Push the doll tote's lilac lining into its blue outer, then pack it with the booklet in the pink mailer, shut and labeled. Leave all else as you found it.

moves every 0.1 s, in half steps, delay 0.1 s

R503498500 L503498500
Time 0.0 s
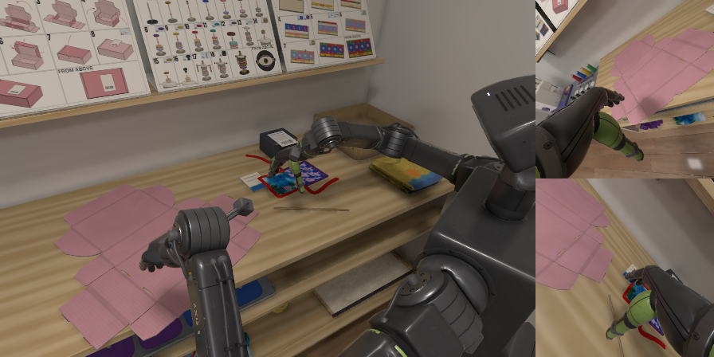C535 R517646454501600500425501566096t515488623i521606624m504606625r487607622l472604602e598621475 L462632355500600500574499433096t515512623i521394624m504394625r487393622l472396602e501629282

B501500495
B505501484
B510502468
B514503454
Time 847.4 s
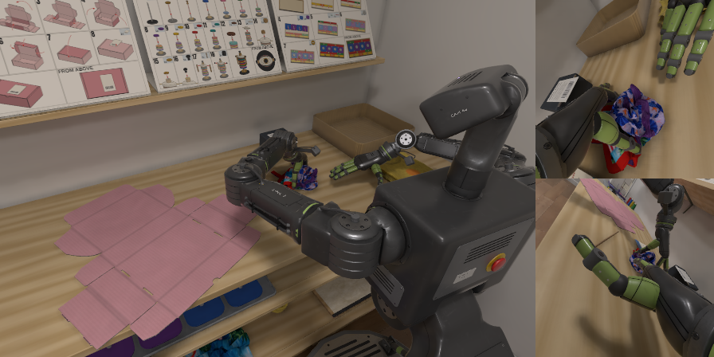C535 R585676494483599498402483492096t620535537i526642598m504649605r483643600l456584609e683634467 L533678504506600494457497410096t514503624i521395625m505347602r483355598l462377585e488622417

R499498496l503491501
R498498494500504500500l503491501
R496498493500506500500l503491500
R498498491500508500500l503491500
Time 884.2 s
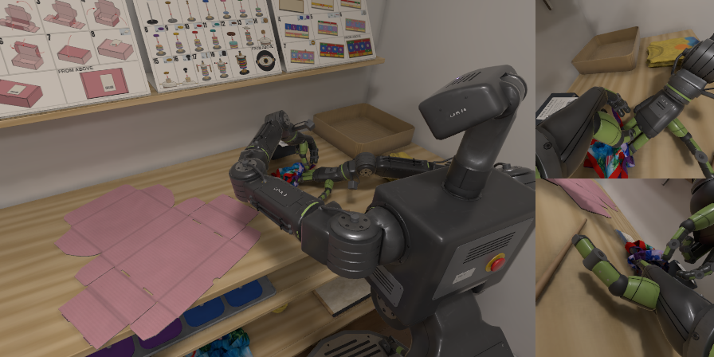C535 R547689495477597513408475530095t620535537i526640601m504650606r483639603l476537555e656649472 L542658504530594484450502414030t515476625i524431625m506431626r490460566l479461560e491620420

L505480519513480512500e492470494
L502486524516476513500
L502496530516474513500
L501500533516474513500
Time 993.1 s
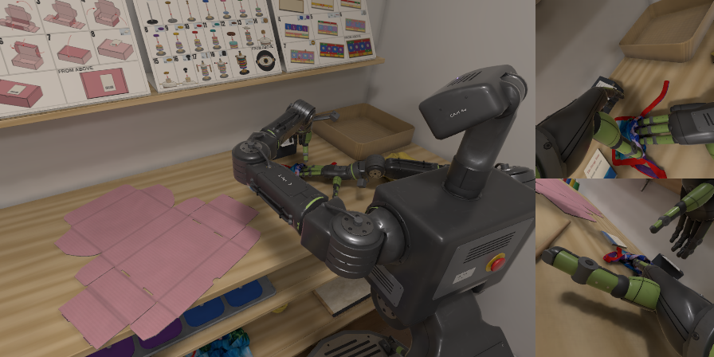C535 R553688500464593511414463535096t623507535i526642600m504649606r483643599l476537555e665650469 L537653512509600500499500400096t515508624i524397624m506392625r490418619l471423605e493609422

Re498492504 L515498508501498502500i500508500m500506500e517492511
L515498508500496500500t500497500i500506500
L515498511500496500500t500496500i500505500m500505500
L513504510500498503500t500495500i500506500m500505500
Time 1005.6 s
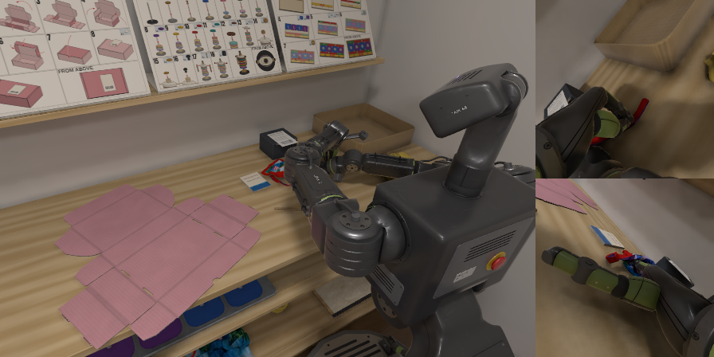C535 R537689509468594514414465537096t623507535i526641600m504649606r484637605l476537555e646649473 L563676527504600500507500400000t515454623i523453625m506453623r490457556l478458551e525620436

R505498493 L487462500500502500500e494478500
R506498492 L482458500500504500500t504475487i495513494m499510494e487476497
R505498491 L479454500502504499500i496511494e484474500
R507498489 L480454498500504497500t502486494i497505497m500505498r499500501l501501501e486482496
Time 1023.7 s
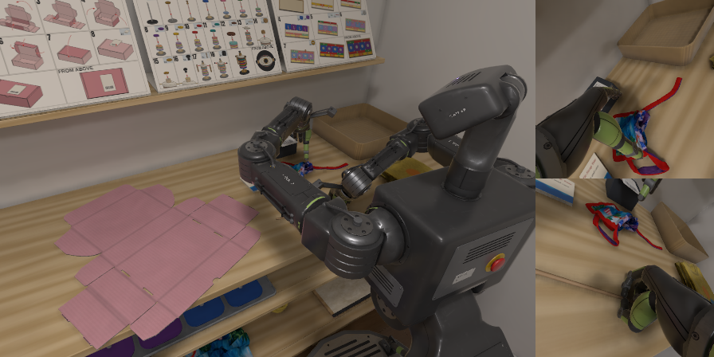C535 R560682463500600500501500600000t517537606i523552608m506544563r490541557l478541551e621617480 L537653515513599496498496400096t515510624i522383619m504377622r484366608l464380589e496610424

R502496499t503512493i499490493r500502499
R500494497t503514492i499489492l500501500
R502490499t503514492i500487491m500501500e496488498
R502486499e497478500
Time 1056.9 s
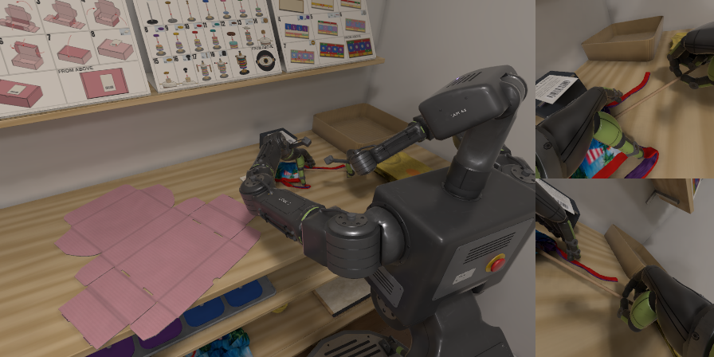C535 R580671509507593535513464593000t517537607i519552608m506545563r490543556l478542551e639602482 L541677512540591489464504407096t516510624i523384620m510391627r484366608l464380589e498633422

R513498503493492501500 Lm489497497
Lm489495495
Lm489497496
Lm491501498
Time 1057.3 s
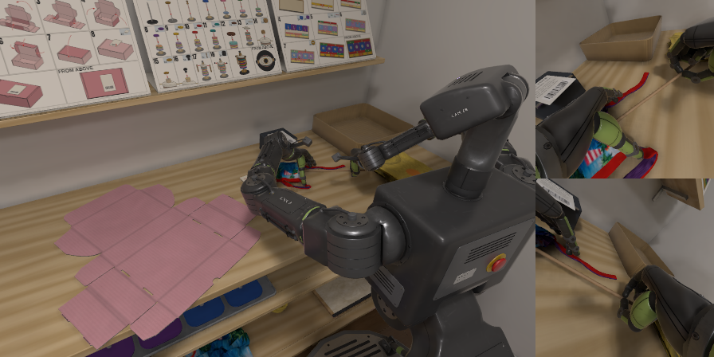C535 R582671509504595531508469595000t517537607i519552608m506545563r490543556l478542551e647601481 L542678512540591488463504407096t516510624i522384620m502387622r484366608l464380589e498633422

Lm496505502
Lm500507506
Lm505507506
R497500503501496502500 Lm508507505
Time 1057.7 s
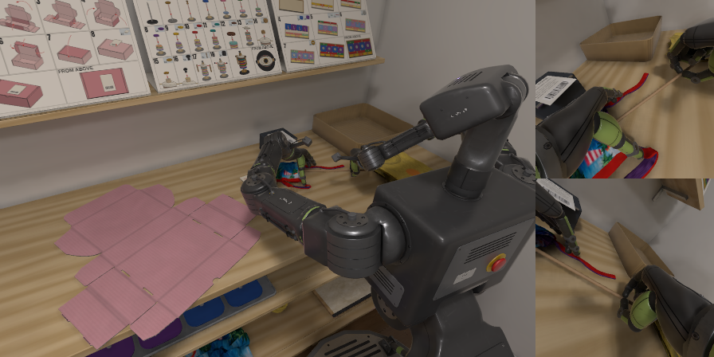C535 R582671509504595531508469595000t517537607i519552608m506545563r490543556l478542551e647601481 L541677512540591489463505407096t516510624i522384620m501387624r484366608l464380589e498633422

R495500507503492500500 Lm509510505
R492502512503488500500 Lm507513504
R487502519504484502500 Lm501513502
R483502520505482503500 Lm494507500
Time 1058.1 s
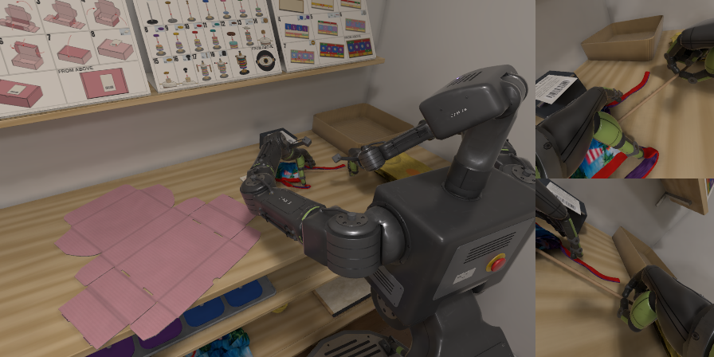C535 R580672512502594533502467594000t517537607i519552608m506545563r490543556l478542551e648601481 L541678512540591488464504407096t517510624i523385620m511391627r484366608l464380589e498633422

R481502518507480502500 Lm490502498
R482500515506484500500 Lm490498497
R481500511506488500500 Lm490498496
R478500505506490500500e490496501 Lm490498497
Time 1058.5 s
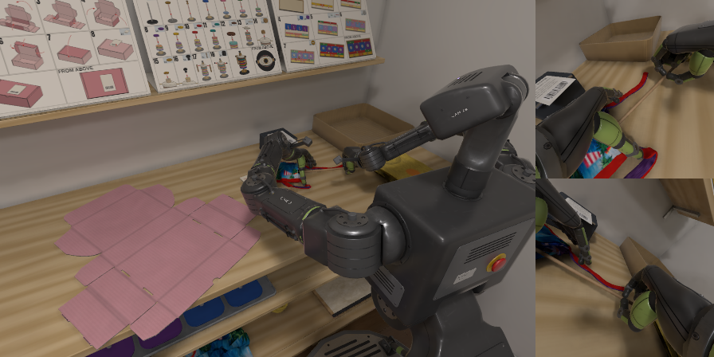C535 R576673516496593537489463592000t517537607i519552608m506545563r490543556l478542551e649603481 L542678512540591488463504407096t516510624i522384620m503390623r484366608l464380589e499633422

R479500502504490502500 Lm491499500
R479496502504492502500 Lm495503504
R479498502506492500500 Lm499507505
R479500502506492500500 Lm503507505
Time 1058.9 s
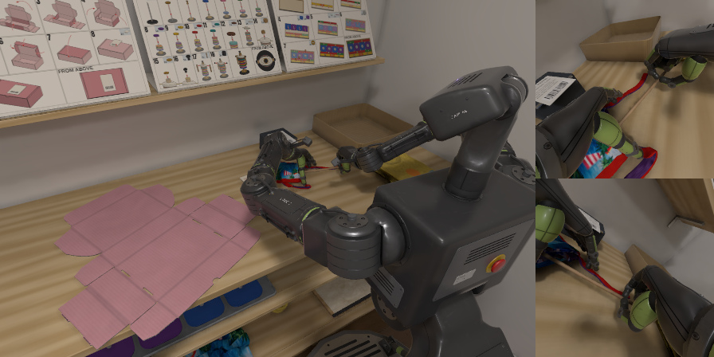C535 R572673517493592540484460590000t517537607i519552608m506545563r490543556l478542551e647602481 L542677512540591488463504407096t516510624i522384620m500389624r484366608l464380589e498633422

R479500502504494502500 Lm506508505
R480498501504494502500 Lm508508504
R482498500 Lm507508503
R483498499503496500500 Lm502508500
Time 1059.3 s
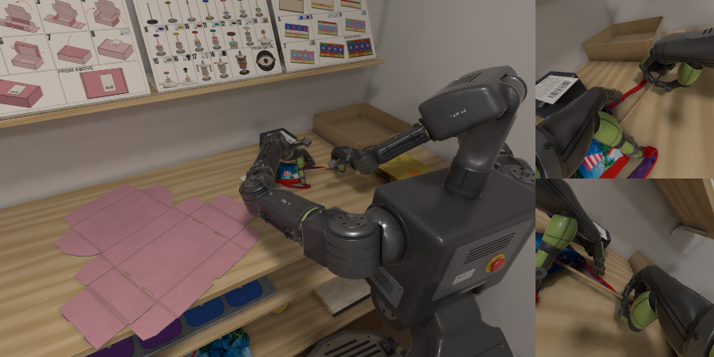C535 R566673518491590542480457588000t517537607i519552608m506545563r490543556l478542551e643604482 L541677512540591489464505407096t516510624i522384620m509392627r484366608l464380589e498633422

R483498496 Lm496502498
R483498496503498500500 Lm490498497
R482498497503498500500e482496500 Lm490497496
R482498497503498500500 Lm490497497
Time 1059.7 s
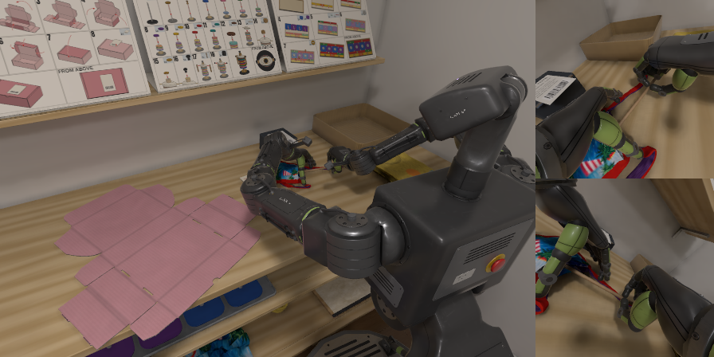C535 R563673518490589544479455587000t517537607i519552608m506545563r490543556l478542551e641604482 L542678512540591487463503407096t516510624i522384620m506390624r484366608l464380589e498633423

R485498497503498500500 Lm490499499
R489500499 Lm493502502
R493498498 Lm497507505
R496498498 Lm501507505
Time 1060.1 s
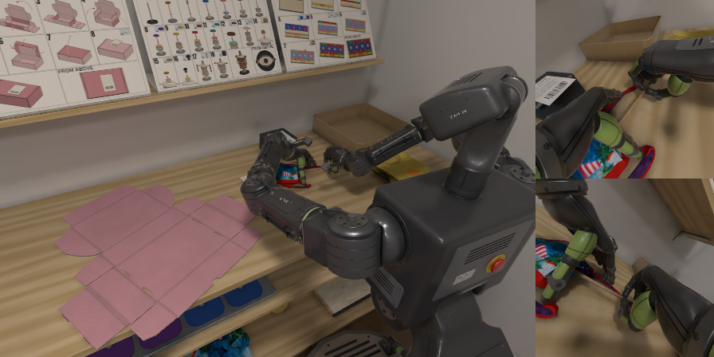C535 R560673517489589545477454586000t517537607i519552608m506545563r490543556l478542551e638604482 L542677512540591488463504407096t515510624i522384620m500388623r484366608l464380589e498633423

Rt499511496 Lm505507505
Lm507508505
Lm507509504
Lm505509501
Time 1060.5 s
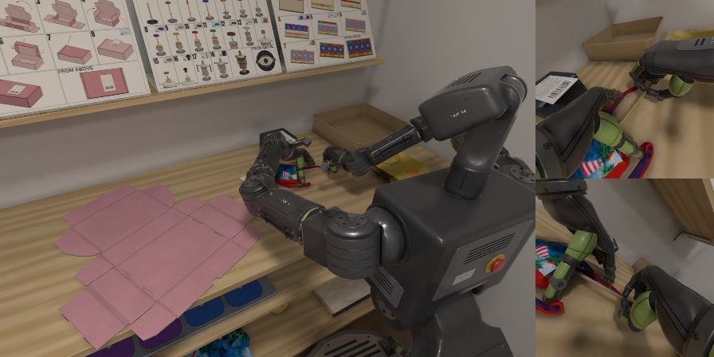C535 R559673517489589545477454586000t517537607i519552608m506545563r490543556l478542551e638604482 L541677512541591489464505407096t516510624i522384620m508391627r484366608l464380589e498634422

Lm499505499
Lm494499497
Lm490496496
Lm490496496
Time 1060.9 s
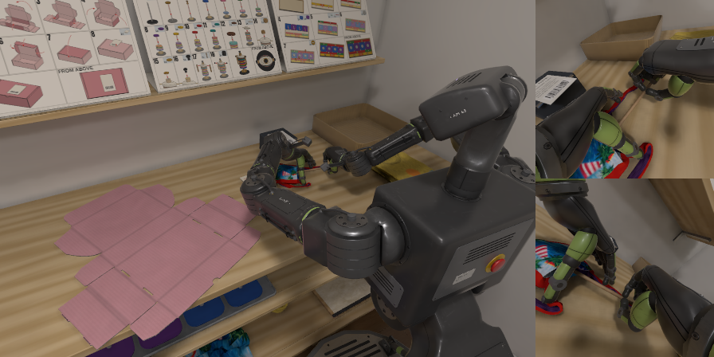C535 R560673517489589545477454586000t517537607i519552608m506545563r490543556l478542551e638604482 L542678512540591487463503407096t516510624i522384620m506390624r484366608l464380589e498633423

Lm489497497
Lm491499500
Lm495504504
Lm501507505
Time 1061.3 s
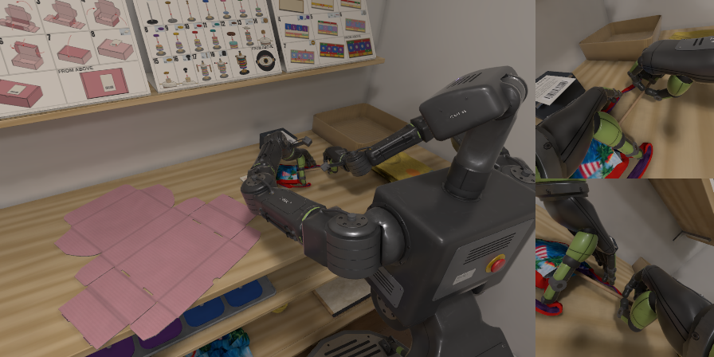C535 R560673517489589545477454586000t517537607i519552608m506545563r490543556l478542551e638604482 L542677512540591488463504407096t515510624i522384620m499388622r484366608l464380589e498633422

R499500498500498500500 Lm505507505
R497500497 Lm508507505
R499498493 Lm509509505
R497498490 Lm507510503
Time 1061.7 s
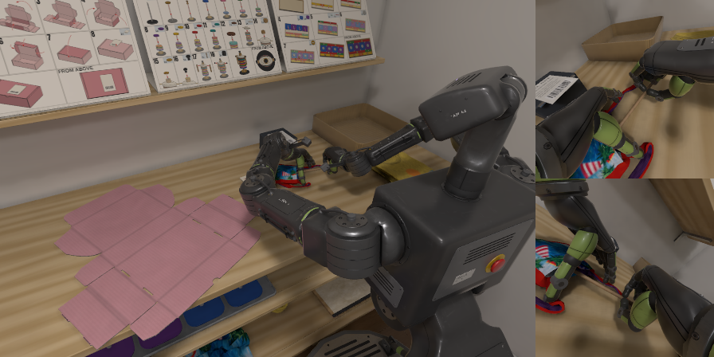C535 R559673517489589545477454586000t517537607i519552608m506545563r490543556l478542551e638604482 L541677512540591489464505407096t517510624i522384620m506389626r484366608l464380589e498633422

R495498488500498500500 Lm501510501
R495498488 Lm495504499
R498498491 Lm490499497
R501498492 Lm490497496
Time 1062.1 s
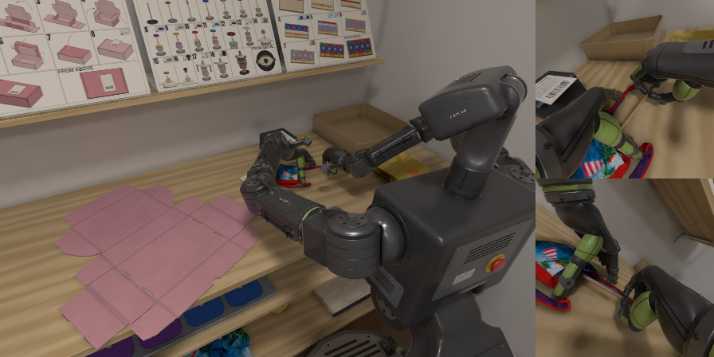C535 R559673515488589544476454586000t517537607i519552608m506545563r490543556l478542551e637604482 L542678512540591488463504407096t516510624i522384620m508392625r484366608l464380589e498633422

R510498497 Lm490497496
R523496502497500500500 Lm489498498
R538494505494502500500e536486499 Lm492500502
R549494506494502500500e541482496 Lm497507505
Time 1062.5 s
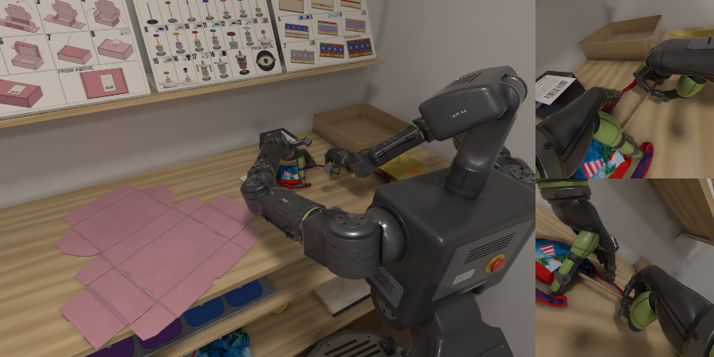C535 R562672514489589543476455586000t517537607i519552608m506545563r490543556l478542551e640604482 L542678512540591487463503407096t516510624i522384620m500388621r484366608l464380589e499633423

R555496506493504498500e549486496 Lm502507505
R555496506492506499500 Lm505507505
R556494505490506498500 Lm508508505
R558494504490506498500 Lm508509504
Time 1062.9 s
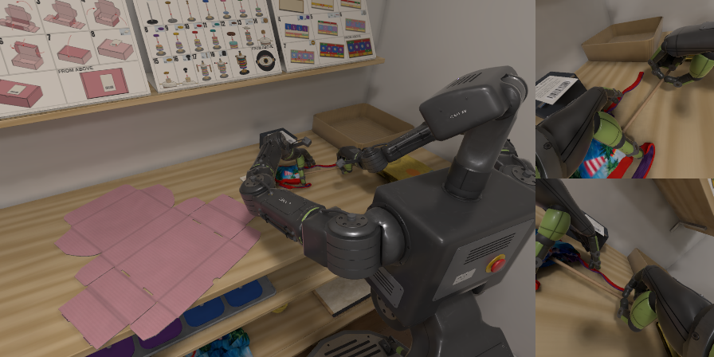C535 R574672516491592538479461589000t517537607i519552608m506545563r490543556l478542551e650601481 L541677512541591489464505407096t516510624i522384620m503389626r484366608l464380589e498633422

R557494499490508498500 Lm505509502
R557496496492510499500e545488488 Lm499506500
R551494496493510501500e542496488 Lm493500498
R546494493494510500500e545512488 Lm489496496
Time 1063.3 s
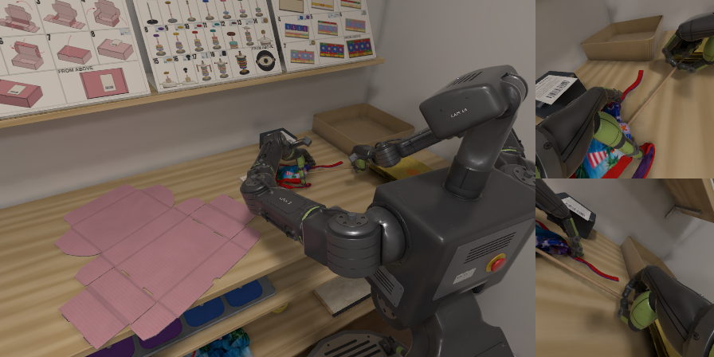C535 R587671516494594533484467593000t517537607i519552608m506545563r490543556l478542551e661599479 L542677512540591488464504407096t516510624i523384620m510392627r484366608l464380589e498633422

R539494493496508498500e538516489 Lm489495495
R525496495496506498500 Lm489498496
R512498498 Lm491502499
R504498499 Lm496506504
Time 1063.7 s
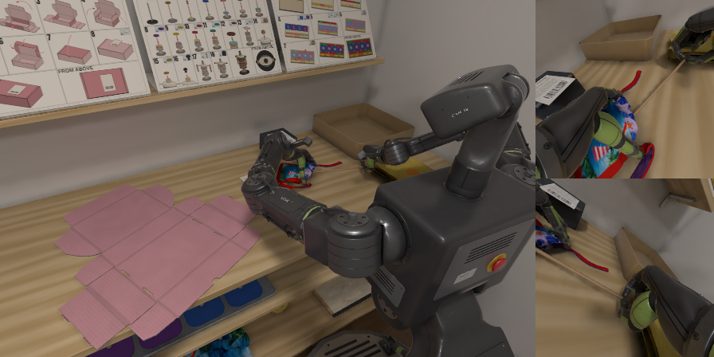C535 R594670514496595529489470595000t517537607i519552608m506545563r490543556l478542551e669601476 L542678512540591487463503407096t516510624i522384620m500386621r484366608l464380589e499633423

Lm502507506
Lm506507506
Lm509507505
R499498498 Lm509510505
